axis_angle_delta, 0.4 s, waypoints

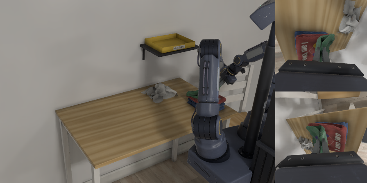R 456 -261 143, 48 18 -86, -88 10 -47, 7. L 456 -146 146, 49 -12 -87, 87 7 48, 8. Base. Camera -737 1049 985, 75 -46 -47, -51 -86 2

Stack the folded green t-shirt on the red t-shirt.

right position: -2.5 0.0 -2.5; rotation: 0.05 -0.97 -0.25 2.6; gripper: 0.6
left position: -2.4 0.0 -2.6; rotation: 0.04 -0.98 0.18 3.1; gripper: 0.6
base: 0.0 0.0 0.0
